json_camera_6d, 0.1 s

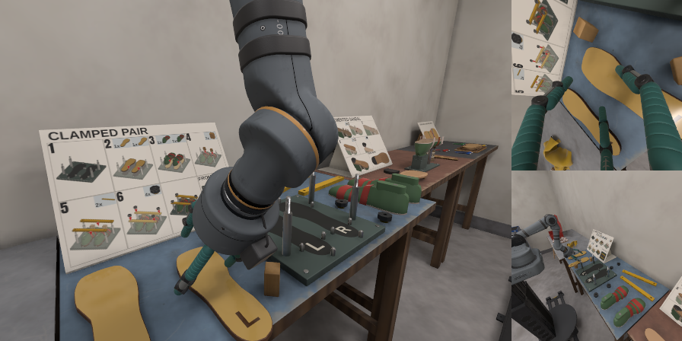R -99 157 418, -44 63 64, 89 22 39, 97. Base. Camera 311, 0 -97 -26
{"arm": {"position": [-0.099, 0.157, 0.418], "rotation": [-0.100, -0.743, 0.661, 0.894, 0.225, 0.387], "gripper": 0.097}, "base": [0.000, 0.000, 0.000]}

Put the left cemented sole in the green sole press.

{"arm": {"position": [-0.086, 0.176, 0.422], "rotation": [-0.096, -0.745, 0.660, 0.892, 0.230, 0.390], "gripper": 0.097}, "base": [0.000, 0.000, 0.000]}
